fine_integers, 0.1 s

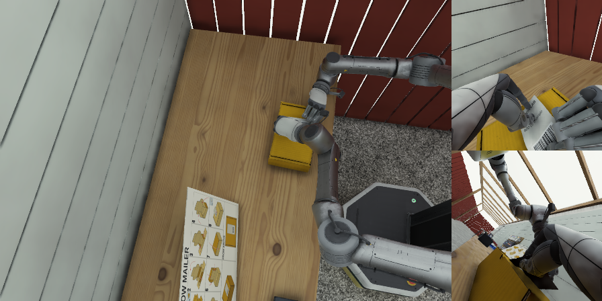R 548 -238 104, 32 80 -50, -1 53 85, 0, tips 18 45 134, 18 58 135, 7 49 70, -11 45 62. L 623 -232 109, -4 -34 -94, -98 21 -4, 3, tips 16 -36 134, 17 -64 135, 7 -47 79, -11 -43 70. Base. Camera 659 328 1388, 13 -31 -94, -98 -18 -7
54771,-23820,10400,2215,24851,13777,0,1760,4456,13366,1800,5756,13458,682,4856,6977,-1076,4549,6209,62280,-23156,10915,17947,-22467,3599,327,1619,-3595,13372,1704,-6358,13491,697,-4727,7866,-1084,-4338,7006,0,0,0

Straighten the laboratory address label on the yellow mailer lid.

54767,-23843,10408,2216,24857,13773,0,1718,4942,13243,1876,5269,13283,679,4847,6988,-1073,4503,6183,62203,-23351,10373,17952,-22465,3626,223,1610,-3628,13349,1695,-6316,13488,694,-4719,7650,-1084,-4438,6806,20,-3,-1
